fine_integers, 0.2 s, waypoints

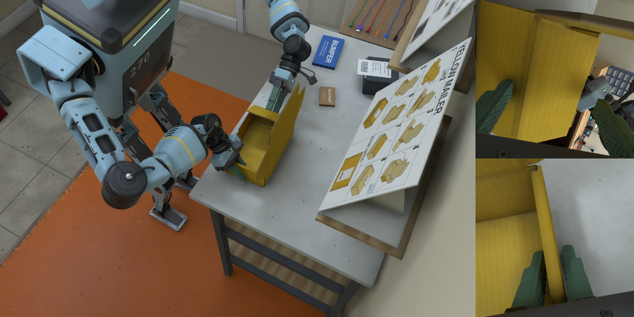R 485 -117 849, 59 -3 -81, 4 -100 7, 19. L 477 98 932, 2 -85 -53, 3 -53 85, 88. Base. Camera 825 -666 1951, -29 45 -84, 87 49 -4
48508,-11737,84893,29346,853,9594,1934,47717,9760,93186,21300,397,52,8823,0,0,0

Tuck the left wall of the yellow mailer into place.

48692,-11850,84007,29202,791,9876,1934,47717,10059,92286,21300,397,52,6023,0,-2,3
